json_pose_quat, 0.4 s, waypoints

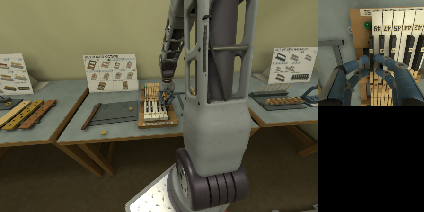R 702 -205 96, 0 -1 -100, 50 86 -1, 13, tips 18 -13 145, 18 16 146, -18 18 147, -18 -14 146. Base. Head -35 43. Camera 289 142 542, 60 -42 -68, -58 -82 0
{"arm": {"position": [0.702, -0.205, 0.096], "rotation": [0.002, 0.260, 0.966, -0.006], "gripper": 0.013, "thumb": [0.018, -0.013, 0.145], "index": [0.018, 0.016, 0.146], "middle": [-0.018, 0.018, 0.147], "ring": [-0.018, -0.014, 0.146]}, "base": [0.000, 0.000, 0.000], "head": [-0.614, 0.742]}

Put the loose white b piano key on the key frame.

{"arm": {"position": [0.695, -0.269, 0.116], "rotation": [-0.002, 0.256, 0.967, -0.004], "gripper": 0.015, "thumb": [0.018, -0.015, 0.146], "index": [0.018, 0.016, 0.147], "middle": [-0.018, 0.016, 0.147], "ring": [-0.018, -0.016, 0.147]}}
